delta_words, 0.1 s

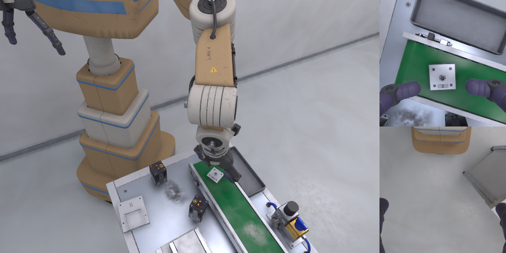R -389 345 571, 0 100 0, 96 0 -28, 126, tips 0 -74 146, 0 74 147. L 100 577 346, 16 97 18, 76 0 -65, 48, tips 0 33 130, 0 -32 131. Camera 1461, 3 75 66, 100 -4 0

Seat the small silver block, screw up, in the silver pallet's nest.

R right 0 L down 15 away 2 tipaway 0t500500500i500500500
